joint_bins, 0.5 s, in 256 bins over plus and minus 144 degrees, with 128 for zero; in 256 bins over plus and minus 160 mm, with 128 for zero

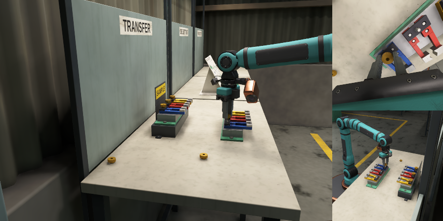R joints 39 -5 104 0 81 -168, 486 -340 91, 0 0 -100, -77 -64 1, 27. Base. Camera 869 699 406, -11 -96 -26, -99 12 -2

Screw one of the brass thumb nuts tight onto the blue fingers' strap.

128 128 129 128 127 128 1 128 128 128
